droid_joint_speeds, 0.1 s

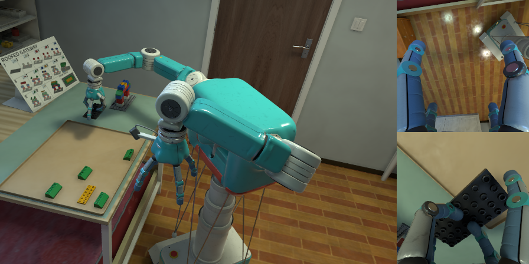R joints 48 85 -43 92 92 -90 54, 444 -509 893, -1 0 -100, 81 -59 -1, 14, tips 0 -9 113, 76 0 121, 0 19 113, -75 0 122. L joints 122 72 -86 84 -60 108 -49, 451 314 1180, 0 0 -100, 1 -100 0, 126, tips 0 73 123, 73 0 123, 0 -73 123, -73 0 123. Torso joints 377. Base. Camera 709 817 1702, -45 -70 -55, -88 46 14

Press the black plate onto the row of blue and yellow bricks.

[-0.55, 0.74, 0.17, -0.02, 0.48, 0.31, -0.64, 1.00, 0.000, 0.000, 0.000, 0.000, 0.000, 0.000, 0.000, 0.000, 0.000, 0.000, 0.000, 0.000, 0.00, 0.00, 0.00, 0.00, 0.00, 0.00, 0.00, 0.00, 0.000, 0.000, 0.000, 0.000, 0.000, 0.000, 0.000, 0.000, 0.000, 0.000, 0.000, 0.000, 0.000, 0.000, 0.000, 0.00]
